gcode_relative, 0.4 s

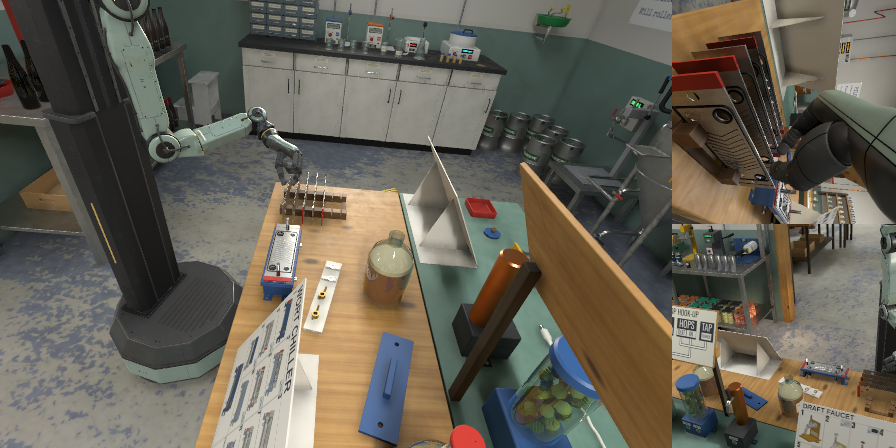R 468 162 113, 24 -70 -68, 97 20 15, 3, tips 20 40 149, 21 72 150, 8 52 90, -13 48 79. Base. Camera 870 -845 757, -16 78 -61, 96 27 9

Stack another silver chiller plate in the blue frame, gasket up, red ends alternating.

G91 G1 X-9.4 Y12.9 Z-4.7 A0.6 B-3.5 C0.1 S3.8
